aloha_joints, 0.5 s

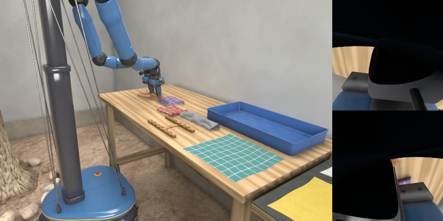R joints -33 25 59 -5 -73 -57, 541 58 24, 20 3 -98, 98 1 20, 5. L joints -8 10 81 -1 -78 -82, 539 155 26, 21 -2 -98, -98 -1 -21, 5. Torso joints 766. Base. Camera -331 -1378 478, 52 79 -32, 84 -54 1
[-0.136, 0.172, 1.408, -0.012, -1.369, -1.428, 0.05, -0.572, 0.429, 1.028, -0.091, -1.276, -0.990, 0.05, 0.766, 0.000, 0.000, 0.000]

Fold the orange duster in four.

[-0.130, 0.182, 1.384, -0.013, -1.359, -1.434, 0.20, -0.573, 0.442, 1.000, -0.091, -1.261, -0.987, 0.20, 0.766, 0.000, 0.000, 0.000]
